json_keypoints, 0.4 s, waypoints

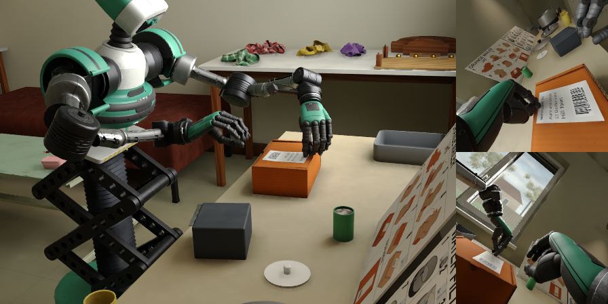R 510 -98 889, 85 9 -51, 51 5 86, 13, tips 15 33 124, 21 61 125, 4 61 125, -13 62 122, -28 64 110. L 665 -5 834, 8 -20 -98, -40 89 -22, 0, tips 15 -56 118, 27 -51 125, 4 -44 121, -13 -51 122, -28 -53 109. Base. Camera 1001 -1266 1311, -39 86 -34, 92 40 -6
{"right": {"points": [407.0, -108.9, 949.9, 501.3, -98.4, 874.5, 517.9, -96.7, 902.7], "thumb": [14.8, 32.9, 124.1], "index": [20.9, 60.9, 125.2], "middle": [4.2, 60.6, 124.6], "ring": [-12.8, 61.6, 121.7], "little": [-28.1, 63.7, 109.6]}, "left": {"points": [655.0, 18.8, 951.4, 660.6, 3.5, 832.1, 668.5, -14.3, 836.4], "thumb": [15.0, -55.9, 118.1], "index": [27.0, -51.3, 125.4], "middle": [4.0, -44.0, 120.7], "ring": [-12.6, -51.2, 121.8], "little": [-27.6, -52.6, 109.0]}, "base": [0.0, 0.0, 0.000]}

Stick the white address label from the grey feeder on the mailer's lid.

{"right": {"points": [407.8, -108.5, 949.5, 501.9, -98.1, 874.0, 518.7, -96.4, 902.4], "thumb": [14.6, 33.1, 124.3], "index": [20.9, 60.7, 125.2], "middle": [4.2, 60.8, 124.7], "ring": [-12.1, 60.7, 121.0], "little": [-28.0, 63.7, 109.5]}, "left": {"points": [628.6, 17.1, 963.5, 634.4, 2.2, 844.2, 642.3, -15.7, 848.5], "thumb": [8.7, -44.5, 122.1], "index": [27.6, -53.0, 125.9], "middle": [2.9, -50.2, 124.3], "ring": [-12.6, -51.4, 121.8], "little": [-27.5, -53.1, 109.0]}, "base": [0.1, 0.0, 0.000]}
